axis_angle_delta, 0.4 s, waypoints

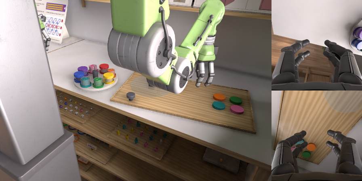R 507 -231 889, 0 1 -100, 77 64 0, 57, tips 18 -36 147, 18 37 147, -18 37 147, -18 -36 147. L 328 495 935, 0 0 -100, 23 -97 0, 40, tips 18 28 147, 18 -28 147, -18 -28 146, -18 28 147. Base. Camera -256 -385 1277, 74 43 -52, 51 -86 1

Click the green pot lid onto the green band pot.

right position: 4.0 -13.1 -1.7; rotation: -0.01 0.00 -1.00 23.1; gripper: 5.7; index: 0.0 0.0 0.0; middle: 0.0 0.1 0.0; ring: 0.0 0.0 0.0
left position: 0.0 0.0 0.0; gripper: 4.0; thumb: 0.0 0.0 0.0; index: 0.0 0.0 0.0; middle: 0.0 0.0 0.0; ring: 0.0 0.1 0.0
base: 0.0 0.0 0.0
